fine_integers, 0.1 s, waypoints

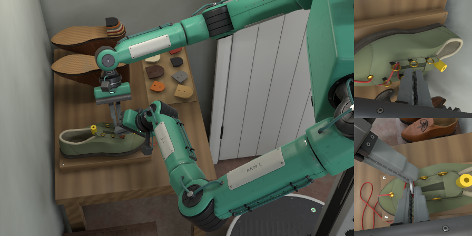R 677 -93 134, -17 53 -83, 96 26 -3, 4. L 665 -59 137, 67 -23 -70, 74 13 67, 4. Base. Camera 414 937 1450, 5 -63 -78, -100 -8 0
67722,-9340,13410,-15968,-20675,-4536,444,66519,-5911,13676,16600,17214,4271,410,0,0,0

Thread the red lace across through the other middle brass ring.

67772,-9370,13454,-15882,-20778,-4545,8,66556,-5883,13670,16507,17150,4264,1610,43,22,-2
